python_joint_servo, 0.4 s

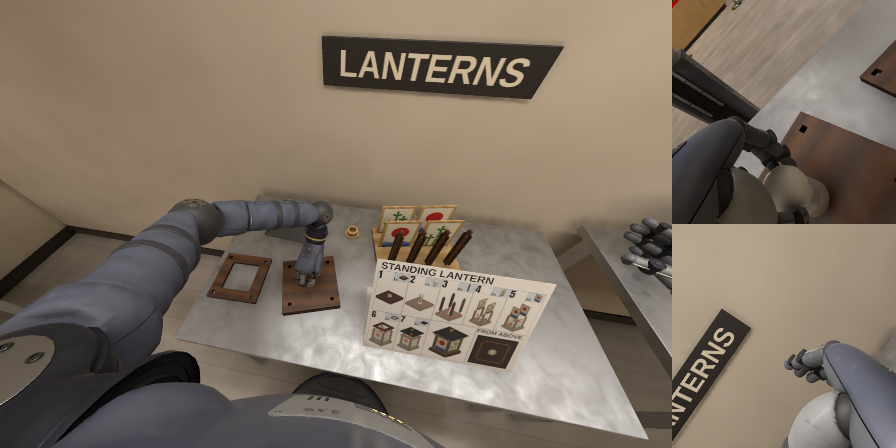R joints -12 21 56 134 81 -63 65, 410 -392 488, 66 75 -2, 75 -66 -8, 96, tips 15 -12 123, 21 106 124, 4 106 125, -13 107 122, -28 104 102. L joints 64 26 -98 69 97 -94 -144, 440 180 91, 0 -1 -100, 99 -15 0, 36, tips 16 -19 124, 24 -69 125, 6 -71 125, -10 -43 56, -22 -42 51. Torso joints 838. Base. Head 12 50. Camera 125 16 764, 62 13 -77, 21 -98 0
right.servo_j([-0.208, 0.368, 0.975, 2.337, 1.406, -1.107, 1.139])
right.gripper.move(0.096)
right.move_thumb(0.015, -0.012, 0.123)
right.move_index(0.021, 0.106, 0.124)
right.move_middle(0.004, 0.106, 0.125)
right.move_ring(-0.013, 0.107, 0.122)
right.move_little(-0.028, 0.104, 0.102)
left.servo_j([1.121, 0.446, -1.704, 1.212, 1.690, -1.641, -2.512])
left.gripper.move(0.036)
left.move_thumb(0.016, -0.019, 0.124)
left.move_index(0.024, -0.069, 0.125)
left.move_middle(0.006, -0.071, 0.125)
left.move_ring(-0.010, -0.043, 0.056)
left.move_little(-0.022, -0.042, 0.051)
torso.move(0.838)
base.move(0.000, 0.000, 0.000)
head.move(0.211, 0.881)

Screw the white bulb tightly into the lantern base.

right.servo_j([-0.208, 0.367, 0.975, 2.336, 1.407, -1.107, 1.138])
left.servo_j([1.162, 0.378, -1.804, 1.292, 1.504, -1.721, -2.800])
left.gripper.move(0.021)
left.move_thumb(0.015, -0.031, 0.122)
left.move_index(0.022, -0.061, 0.124)
left.move_middle(0.006, -0.064, 0.123)
head.move(0.209, 0.881)
